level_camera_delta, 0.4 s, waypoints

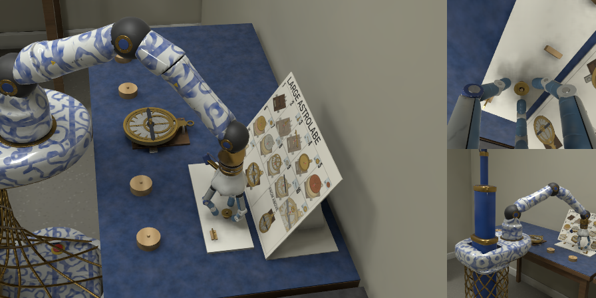R 85 1231 1129, 0 100 -1, 98 0 19, 42, tips 0 -29 146, 25 15 147, -25 15 146. Base. Camera 1266, 4 67 74, 100 -6 0

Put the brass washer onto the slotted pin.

R500506500500500500497t500502500i497498500m502499500
